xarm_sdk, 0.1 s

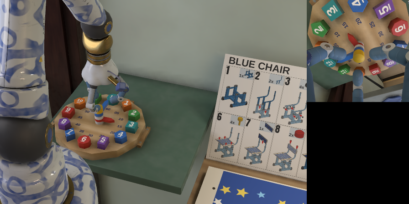R 424 1 102, 5 4 -100, -45 89 1, 41, tips 0 -29 133, 25 14 133, -24 14 133. Base. Camera -544 -453 935, 75 24 -62, 30 -95 0
arm.set_servo_cartesian([423.8, 0.9, 102.3, 179.4, 3.8, -153.3])
arm.set_gripper_position(243)
arm.move_thumb(0.0, -28.5, 133.1)
arm.move_index(24.6, 13.9, 133.0)
arm.move_middle(-24.4, 13.9, 133.1)
base.move(0.0, 0.0, 0.0)

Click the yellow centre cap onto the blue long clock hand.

arm.set_servo_cartesian([402.7, -30.9, 143.1, 179.5, 1.6, -153.3])
arm.set_gripper_position(392)
arm.move_thumb(0.0, -44.5, 146.1)
arm.move_index(36.6, 20.9, 145.0)
arm.move_middle(-36.4, 20.9, 145.1)
